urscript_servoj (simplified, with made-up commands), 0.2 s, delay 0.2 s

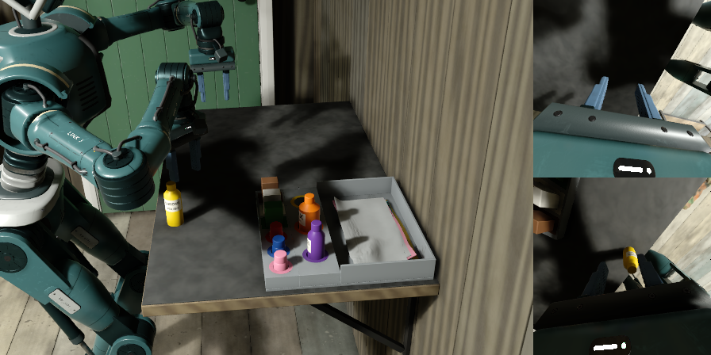R joints 80 53 -72 132 92 -102 -55, 330 -184 965, 0 -1 -100, -73 -68 0, 52. L joints 91 38 -77 111 -85 102 -14, 407 128 1005, 0 0 -100, -100 -4 0, 49. Torso joints 366. Base. Camera 405 -1355 1608, 7 86 -50, 99 -10 -3
right: servoj([1.4009, 0.9254, -1.2569, 2.3018, 1.6069, -1.7807, -0.9612])
right: rq_move(133)
left: servoj([1.5811, 0.6629, -1.3456, 1.9436, -1.4799, 1.7792, -0.2370])
left: rq_move(142)
set_torso([0.366])
set_base([0.000, 0.000, 0.0000])

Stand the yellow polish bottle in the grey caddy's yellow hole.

right: servoj([1.3961, 0.8948, -1.2527, 2.4294, 1.6389, -1.7803, -0.8012])
